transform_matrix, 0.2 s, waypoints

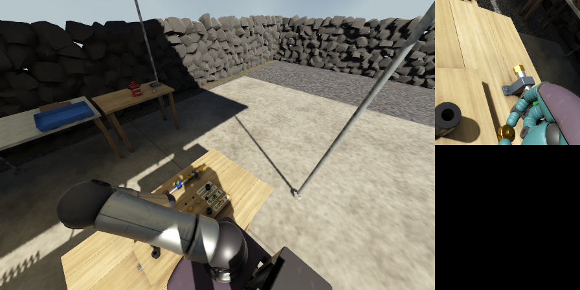R 436 124 51, -1 0 -100, 68 73 0, 7, tips 18 31 106, 18 62 108, 6 44 65, -10 41 58, -21 41 53. Base. Camera 0 95 885, 51 -53 -68, -72 -69 0
matrix: -0.729 0.685 -0.009 0.436 0.685 0.729 0.002 0.124 0.008 -0.004 -1.000 0.051; gripper: 0.007; thumb: 0.018 0.031 0.106; index: 0.018 0.062 0.108; middle: 0.006 0.044 0.065; ring: -0.010 0.041 0.058; little: -0.021 0.041 0.053
base: 0.000 0.000 0.000

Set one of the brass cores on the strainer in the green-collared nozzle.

matrix: -0.728 0.686 -0.007 0.496 0.686 0.728 0.001 0.144 0.006 -0.004 -1.000 0.067; gripper: 0.005; thumb: 0.017 0.031 0.105; index: 0.018 0.058 0.106; middle: 0.006 0.045 0.064; ring: -0.011 0.042 0.058
